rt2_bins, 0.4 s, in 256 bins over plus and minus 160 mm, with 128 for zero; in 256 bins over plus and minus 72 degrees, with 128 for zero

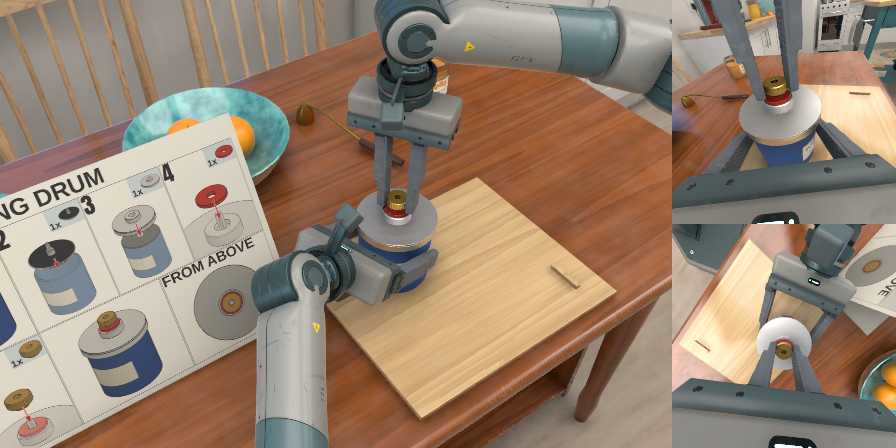R 609 -380 152, 0 0 -100, 98 21 0, 29. L 609 -383 63, -2 -88 -47, -100 2 0, 103. Camera 284 215 786, 41 -57 -71, -82 -58 -1

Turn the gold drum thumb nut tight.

0 128 128 128 128 129 43 255 128 128 128 128 128 128 69
